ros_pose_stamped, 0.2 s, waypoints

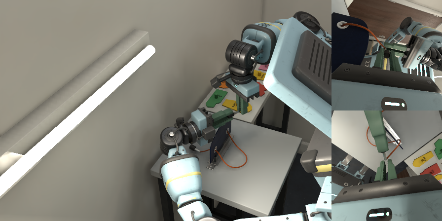R 461 -44 169, -3 -5 -100, 85 -53 0, 8. L 491 -1 165, -53 -85 4, 1 3 100, 17. Base. Camera 123 891 969, 44 -65 -63, -86 -50 -9
right_pose: {position: {x: 0.4607, y: -0.0439, z: 0.1690}, orientation: {x: 0.873, y: 0.486, z: -0.025, w: 0.012}}
right_gripper: {position: 0.0077}
left_pose: {position: {x: 0.4913, y: -0.0009, z: 0.1652}, orientation: {x: 0.667, y: -0.194, z: -0.197, w: 0.692}}
left_gripper: {position: 0.0167}
base: {forward: 0.0000, left: 0.0000, turn_left: 0.000}

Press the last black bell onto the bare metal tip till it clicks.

right_pose: {position: {x: 0.4611, y: -0.0440, z: 0.1691}, orientation: {x: 0.874, y: 0.486, z: -0.026, w: 0.012}}
right_gripper: {position: 0.0000}
left_pose: {position: {x: 0.4912, y: -0.0019, z: 0.1630}, orientation: {x: 0.663, y: -0.194, z: -0.197, w: 0.696}}
left_gripper: {position: 0.0000}
base: {forward: 0.0000, left: -0.0001, turn_left: 0.000}
